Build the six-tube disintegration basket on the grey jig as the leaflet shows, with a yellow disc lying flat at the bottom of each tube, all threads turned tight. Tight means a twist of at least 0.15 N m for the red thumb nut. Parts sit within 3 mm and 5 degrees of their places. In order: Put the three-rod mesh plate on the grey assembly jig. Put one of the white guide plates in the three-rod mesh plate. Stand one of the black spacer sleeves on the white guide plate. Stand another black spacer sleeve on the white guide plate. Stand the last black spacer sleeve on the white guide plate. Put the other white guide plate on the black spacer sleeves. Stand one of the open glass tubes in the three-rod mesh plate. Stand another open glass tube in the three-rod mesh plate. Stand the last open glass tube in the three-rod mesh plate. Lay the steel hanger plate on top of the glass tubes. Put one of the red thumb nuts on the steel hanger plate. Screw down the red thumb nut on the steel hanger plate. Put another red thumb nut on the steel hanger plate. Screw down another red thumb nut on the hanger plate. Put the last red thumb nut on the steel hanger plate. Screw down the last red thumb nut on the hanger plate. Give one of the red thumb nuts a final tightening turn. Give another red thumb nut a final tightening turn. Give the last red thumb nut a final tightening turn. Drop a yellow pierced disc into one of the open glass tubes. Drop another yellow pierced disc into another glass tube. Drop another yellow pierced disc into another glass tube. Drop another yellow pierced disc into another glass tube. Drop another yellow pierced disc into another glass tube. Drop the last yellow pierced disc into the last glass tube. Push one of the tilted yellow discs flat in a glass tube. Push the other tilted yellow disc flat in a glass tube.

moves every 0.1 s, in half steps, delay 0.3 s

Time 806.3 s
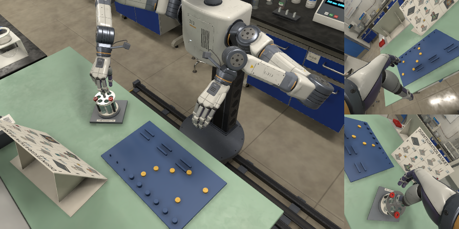C548 R418706478501600500471500404027t515525625i524568625m506568625r490540566l479539560e414645583 L520689417501600499574500568096t515512623i521395624m504393625r487394622l472395602e613677426

B500512502
B500500510
B500497525
B500498542
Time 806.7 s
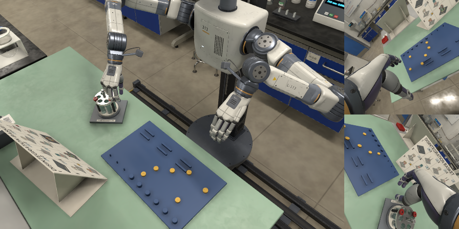C548 R431705464500600501471501404027t515525625i524568625m506568625r490540566l479539560e426645570 L533690403500600500573500568096t515512623i521395624m504393625r487394622l472395602e625677414

B500500555
B500501565
B500501570
B500500572
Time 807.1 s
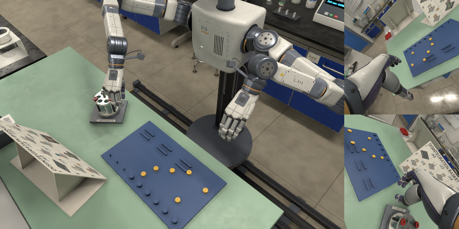C548 R436706455500600500480500402027t515525625i524568625m506568625r490540566l479539560e423645562 L543690404500600500567500574096t515512623i521395624m504393625r487394622l472395602e632677419

B500500569
B500500561
B500500551
B500500537
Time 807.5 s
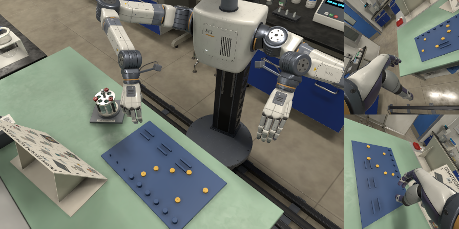C548 R457706432500600500500500400027t515525625i524568625m506568625r490540566l479539560e422645534 L572690403500600500551500586096t515512623i521395624m504393625r487394622l472395602e656677437

B500500522
hold
hold
hold
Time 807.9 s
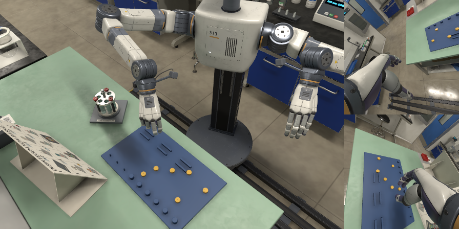C548 R473705419500600500514500401027t515525625i524568625m506568625r490540566l479539560e425645514 L591690407500600500538500592096t515512623i521395624m504393625r487394622l472395602e671677453

hold
hold
hold
hold
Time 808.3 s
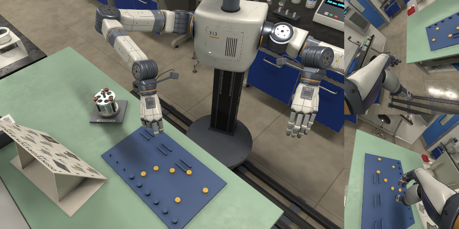C548 R473706419500600500514500401027t515525625i524568625m506568625r490540566l479539560e425645512 L591690407500600500538500593096t515512623i521395624m504393625r487394622l472395602e672677455

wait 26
Rt500498500i499504501m500497499
Rt500488502i498515503m499486490
Rt500474501i497528501m499477472
Rt501468499i496531498m500479461
Rt500475496i494522496m501493465
Ri494510497m501499482
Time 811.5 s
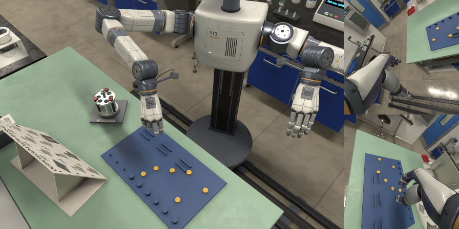C548 R473706419500600500514500401031t515522625i523574627m506563622r490540566l479539560e425645512 L591690407500600500538500593096t515512623i521395624m504393625r487394622l472395602e672677455

Rm500499493
Ri499500500m500499495
Rt500499500m500500496
hold
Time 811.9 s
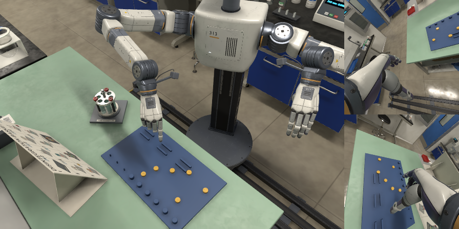C548 R473705419500600500514500401070t515490623i516605624m506545579r490540566l479539560e425645512 L591690407500600500538500593096t515512623i521395624m504393625r487394622l472395602e672677455

hold
hold
hold
hold
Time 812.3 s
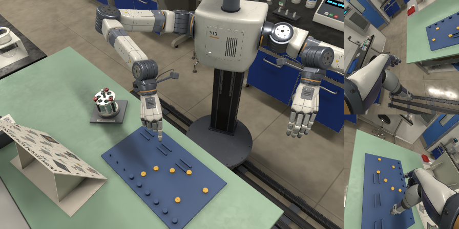C548 R473706419500600500514500401072t515488623i515605624m506544574r490540566l479539560e425645512 L591690407500600500538500593096t515512623i521395624m504393625r487394622l472395602e672677455

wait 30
R502500498t501501500i500499500
R510500490t500511501i499489501
R519500479t500512501i500488501
R527504471498498500500t500513499i500485495
R535510463t500511493i500486487
R542520456498498500500t501513485i501487483
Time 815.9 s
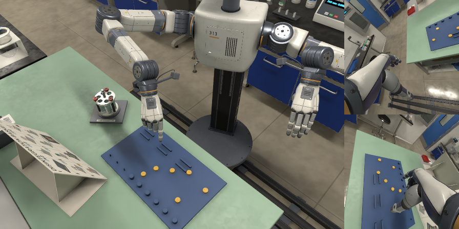C548 R474705418500600500514500401061t515495624i515598625m506544574r490540566l479539560e426645511 L591690407500600500538500593096t515512623i521395624m504393625r487394622l472395602e672677455

R548530450498498500500t500511485i501490489e536506441
R552540446t501511489i502490495e540514437
R552544444498498500500t500507497i500501500e542518438
R552546444496496498500t501509497i501492497m500500498r500501498l500501498e544524438
